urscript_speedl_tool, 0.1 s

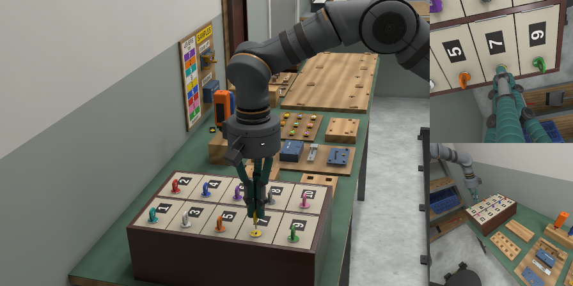R 47 569 916, 0 100 -1, 97 0 24, 5. Base. Camera 755, -3 41 91, 100 6 0

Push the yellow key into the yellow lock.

speedl(in_tool([-0.006, 0.001, 0.021, 0.00, 0.00, 0.00]), a=5)
rq_move(255)
set_base([0.000, 0.000, 0.00])
